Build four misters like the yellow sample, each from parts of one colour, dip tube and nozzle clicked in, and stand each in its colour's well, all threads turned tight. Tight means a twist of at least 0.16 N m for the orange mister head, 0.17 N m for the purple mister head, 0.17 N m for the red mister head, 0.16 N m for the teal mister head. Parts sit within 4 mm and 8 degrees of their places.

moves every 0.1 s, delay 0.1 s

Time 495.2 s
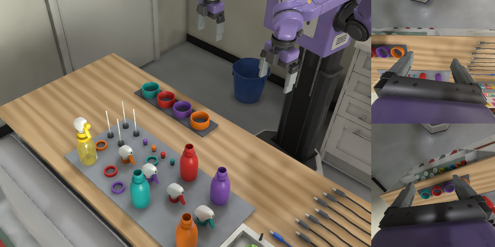C542 R521670574500600500560500420094e532600655 L567668491500600500560500420094e642591523

hold
R500497500 L500497500
R500490500e500491500 L500490500e500491500
R500482500e500482500 L500482500e500482500
R500477500e500476500 L500477501e500475500
R501479501e499477500 L501479501e500477499
R500485500e499484500 L501485500e500484499
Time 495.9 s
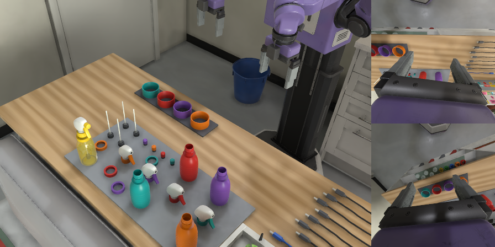C542 R520664574500600500560500420094e532593655 L567661491500600500560500420094e642584523

R500493500
hold
L499500500
hold
hold
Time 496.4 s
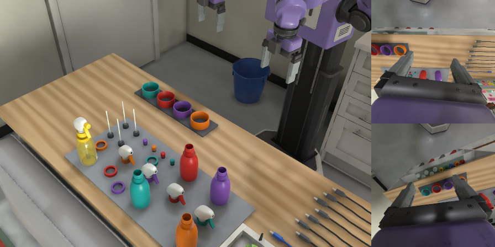C542 R520661574500600500560500420094e531591655 L567659491500600500560500420094e642582523

hold
B503500499
B512500496
B524500491
B536500487
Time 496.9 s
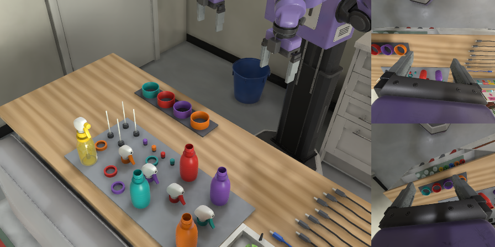C542 R519660573500600500559500419094e528591654 L565658491500600500559500419094e637582520

B547499483
B556499479
B562499478
B564499478
R500500501 B564499477
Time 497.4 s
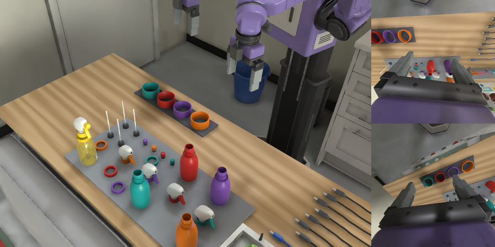C542 R491661565500600500553500415094e506591644 L532659479500600500553500415094e605582503

B562499478
B557499480
B549499482
R502499501 B539499486
B528500491
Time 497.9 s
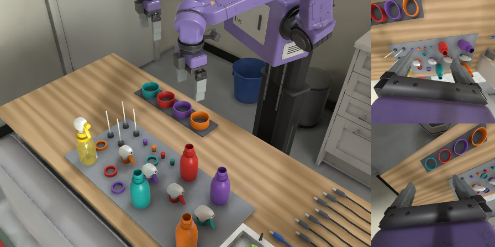C542 R462662558500600500547500412094e485591637 L496659470501600500547500412094e573582489

B515500496
B504500501
B499500511
R503498501 B499500524
L502500499 B500500537
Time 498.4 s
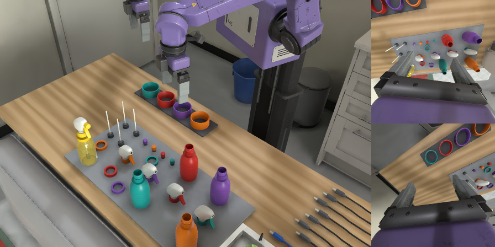C542 R458661556500600500547500412094e480591633 L493659467500600500547500412094e572582487

R499501496 B500500547
B500500557
B500500565
L503499500 B500500571
B500500575
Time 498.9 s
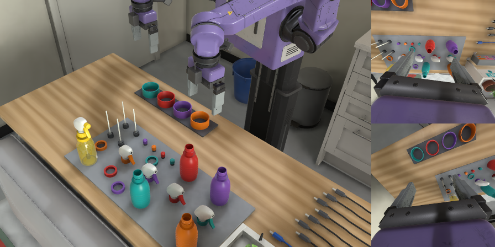C542 R466661531500600500564500423094e472591611 L518659452500600500564500423094e594582488

B500500577
R500500499 B500500578
B500500577
B500500573
B500500568
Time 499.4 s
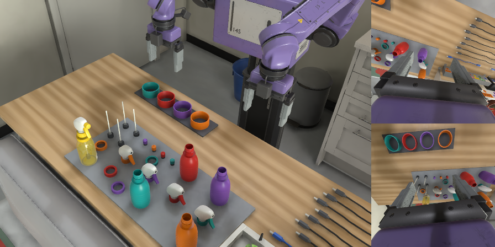C542 R486661502500600500583500445094e469591580 L558659441500600500583500445094e621582497

B500500560
L499499501 B500500551
R498500501 B500500541
L498499500 B500500530
R498500501 B500500518
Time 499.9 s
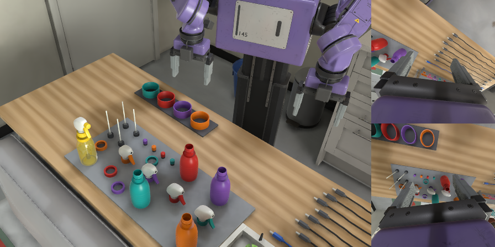C542 R504661486500600500593500462094e471591561 L587659440500600500593500462094e635582506

L498500501
R498500501 L498500501
hold
L499500500
hold
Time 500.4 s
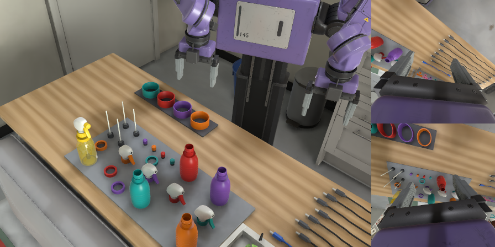C542 R506661485500600500593500464094e471591560 L589659440500600500593500464094e636582507

hold
hold
hold
R494505496499507500500 L494502499501496501500
R488510491498515500500 L487506498502492503500
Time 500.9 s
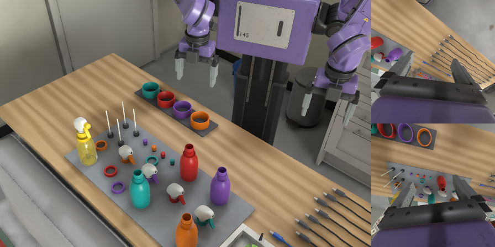C542 R506661485500600500593500464094e471591560 L589659440500600500593500464094e636582506

R480518484496526500500 L477510496503486506500
R473524478495535499500 L469513494504481508500
R468529474493543499500 L463516493506477509500
R464531472492547498461 L459518493507475509460
R463532471492548497500e495513489 L458518493508475509460
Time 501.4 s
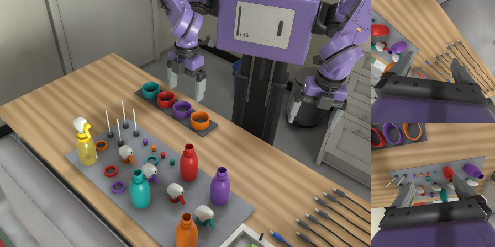C542 R495671476499600493564495424094e468596556 L577664438489599505599511490094e628586500

R463532471492549495500 L458518493509474509463
R463532470491549494500 L459518493510474509500
R463532470491549494500 L459518492511474509500
R463532470491548493500 L458517492512475509500
R463532470491548491500 L458517492513475508500
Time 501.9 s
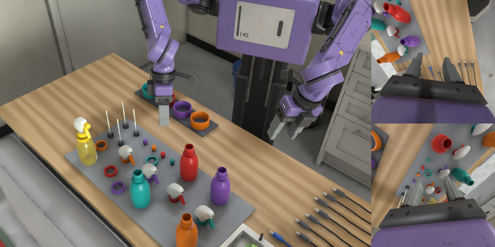C542 R478686463498598482492482402055e466605550 L558673435473595513592522533052e618594492

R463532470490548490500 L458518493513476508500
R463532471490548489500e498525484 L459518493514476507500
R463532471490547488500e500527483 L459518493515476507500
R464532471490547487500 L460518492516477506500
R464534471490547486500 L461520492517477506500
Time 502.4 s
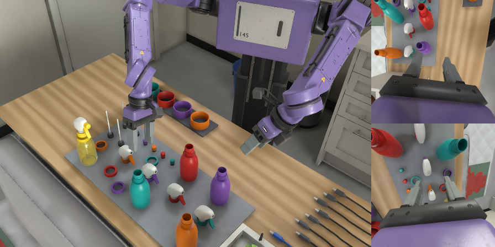C542 R461701449496596471425478438055e465617542 L539681432456588520570519569052e608608485

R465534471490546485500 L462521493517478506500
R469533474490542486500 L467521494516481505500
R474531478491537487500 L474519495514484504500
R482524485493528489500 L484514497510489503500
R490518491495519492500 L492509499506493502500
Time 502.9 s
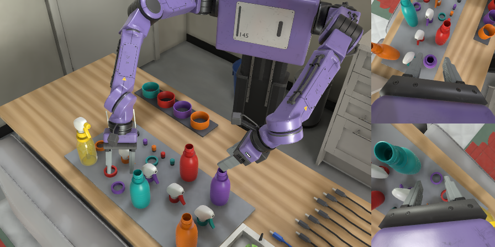C542 R447716438494592461400494501055e467634535 L524690429444578526544503590052e601624481

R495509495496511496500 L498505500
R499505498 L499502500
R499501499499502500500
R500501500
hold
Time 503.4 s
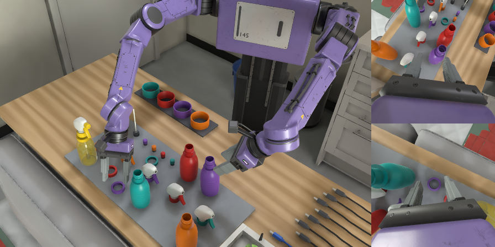C542 R445720436493591458401500515055e467637534 L523692428442577526541500591052e600626480

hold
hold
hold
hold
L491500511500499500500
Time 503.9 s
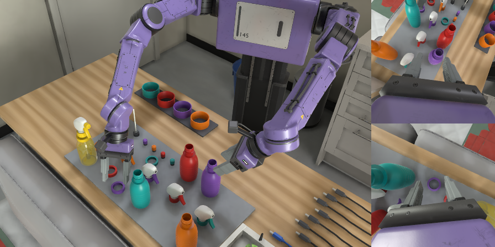C542 R445720436493591458401500515055e467637534 L523692428442577526541500591052e601626480

R500502500 L482503521
R501510501 L481511523
R501520502 L487520516
R501526501 L494524507
R501524500 L499524502
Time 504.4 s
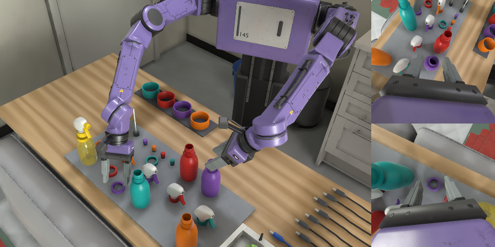C542 R445724437494591458401500515055e468641533 L516697436441577525540500592052e598625482

R501515499 L501516500
R501507500500500500483 L501507500500500501471
L500501501
R500500501
hold
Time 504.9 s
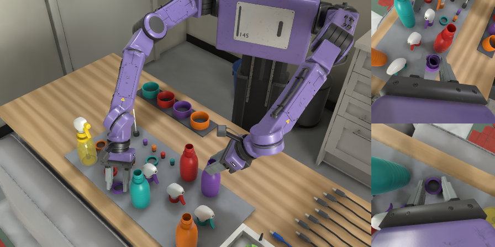C542 R445730436494591458401500515042e468644533 L516702436441576526540500592026e598627481

R500499500 L500498500
R500492500500500500495 L500490500
R500484501500498500500 L500477500
R501475503503491502500 L501460501500502499500
R503469506506483504500 L501446502500503499500
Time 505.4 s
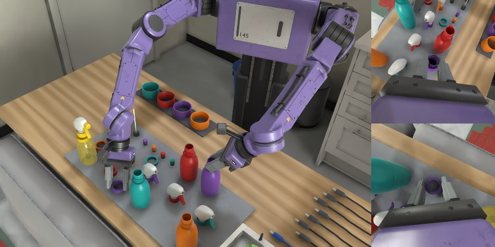C542 R445727436494591458401500514042e468642533 L516699436441576526540500592026e598625482

R506466511509476506500e499476503 L500436506500504500500
R508465515510472507500 L498434512500504500500
R511468520510471506500 L495441523500504500500
R513472525509471505500 L492453535501504500500
R515476530509471504500 L489470547501504500500
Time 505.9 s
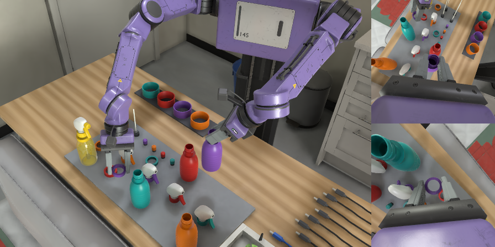C542 R449711442499595470404491474042e465629537 L515670441443577529545500589026e601607488

R517478533509469504500 L487484557500504500500
R519481536509468503500 L485500563500504500500
R520484538509468502500 L485510567500505500500
R521487539508467501500 L484517569501505500500
R522490539508467500500 L484519570500505500500
